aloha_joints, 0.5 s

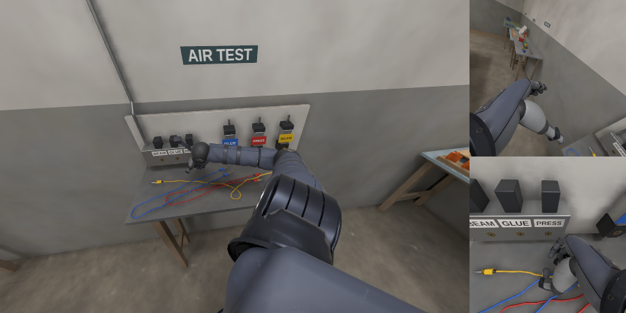R joints 9 64 -15 107 33 -73 113, 531 -461 74, 43 30 -85, 26 -94 -20, 13, tips 17 27 106, 17 67 108, 6 43 74, -10 40 67, -21 39 60. L joints 48 24 -28 130 23 -93 102, 551 76 358, 48 -72 -50, -84 -54 -2, 96, tips 15 12 123, 21 -106 124, 4 -106 125, -13 -107 122, -28 -104 102. Torso joints 788. Base. Head -63 40. Camera 89 -77 609, 35 -68 -64, -89 -46 0
[0.831, 0.412, -0.486, 2.271, 0.393, -1.621, 1.784, 1.00, 0.015, 0.012, 0.123, 0.021, -0.106, 0.124, 0.004, -0.106, 0.125, -0.013, -0.107, 0.122, -0.028, -0.104, 0.102, 0.162, 1.123, -0.262, 1.869, 0.579, -1.268, 1.973, 0.13, 0.017, 0.027, 0.106, 0.017, 0.067, 0.108, 0.006, 0.043, 0.074, -0.010, 0.040, 0.067, -0.021, 0.039, 0.060, 0.788, 0.000, 0.000, 0.000, -1.093, 0.696]

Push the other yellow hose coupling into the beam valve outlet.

[0.832, 0.412, -0.486, 2.273, 0.393, -1.623, 1.785, 1.00, 0.015, 0.012, 0.123, 0.021, -0.106, 0.124, 0.004, -0.106, 0.125, -0.013, -0.107, 0.122, -0.028, -0.104, 0.102, 0.560, 0.796, -0.564, 1.589, 0.348, -1.272, 1.642, 0.13, 0.017, 0.027, 0.107, 0.017, 0.067, 0.108, 0.006, 0.043, 0.074, -0.010, 0.041, 0.066, -0.021, 0.039, 0.060, 0.788, 0.000, 0.000, 0.000, -1.093, 0.696]
